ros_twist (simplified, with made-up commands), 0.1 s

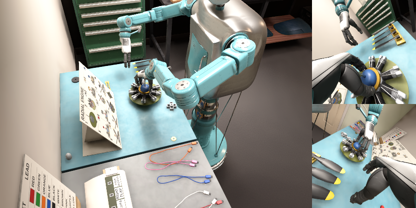R 457 -240 113, 0 0 -100, 26 97 0, 81, tips 15 -1 125, 21 95 125, 4 95 125. L 408 -27 81, 1 0 -100, -51 86 -1, 62, tips 15 -8 124, 21 -85 125, 4 -86 125. Base. Camera 627 930 962, -20 -66 -72, -96 27 2

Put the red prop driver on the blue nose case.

right_twist: {linear: {x: 0.000, y: 0.000, z: 0.000}, angular: {x: 0.00, y: 0.00, z: 0.00}}
right_gripper: {position: 0.082}
right_thumb: {thumb_x: 0.000, thumb_y: 0.000, thumb_z: 0.000}
right_index: {index_x: 0.000, index_y: 0.000, index_z: 0.000}
right_middle: {middle_x: 0.000, middle_y: 0.000, middle_z: 0.000}
left_twist: {linear: {x: -0.002, y: 0.000, z: 0.060}, angular: {x: 0.00, y: 0.00, z: 0.00}}
left_gripper: {position: 0.062}
left_thumb: {thumb_x: 0.000, thumb_y: 0.000, thumb_z: 0.000}
left_index: {index_x: 0.000, index_y: 0.000, index_z: 0.000}
left_middle: {middle_x: 0.000, middle_y: 0.000, middle_z: 0.000}
cmd_vel: {linear: {x: 0.000, y: 0.000}, angular: {z: 0.00}}
